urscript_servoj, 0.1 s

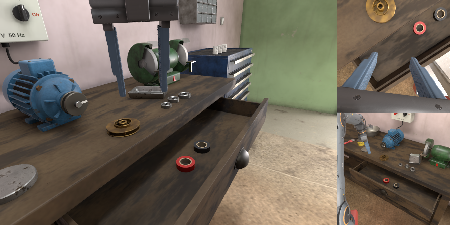R joints -79 33 81 -11 64 81, 221 653 316, 18 1 -98, 6 -100 0, 70. Torso joints 632. Camera -143 657 409, 91 -13 -39, -16 -99 -5
servoj([-1.3765, 0.5781, 1.4153, -0.1991, 1.1144, 1.4057])
rq_move(116)
set_torso([0.632])

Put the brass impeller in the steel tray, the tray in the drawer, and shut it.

servoj([-1.3403, 0.6588, 1.3449, -0.2414, 1.0877, 1.3831])
